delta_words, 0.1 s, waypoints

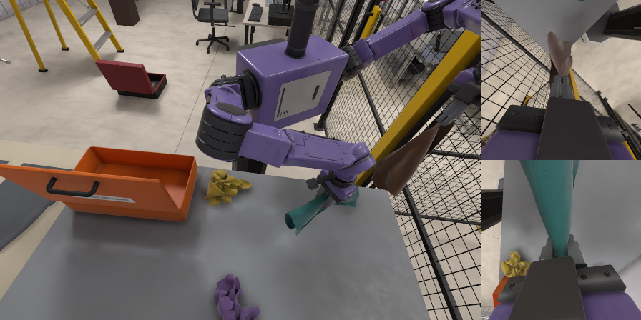R 294 616 336, 0 100 0, 46 0 -89, 27. L 579 375 460, 0 100 0, -46 0 89, 2. Base. Camera 1657, 4 78 62, 100 -4 0

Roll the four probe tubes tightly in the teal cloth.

R up 1 tipaway 0 close 6 L right 0 cw 1 close 2 B500500488
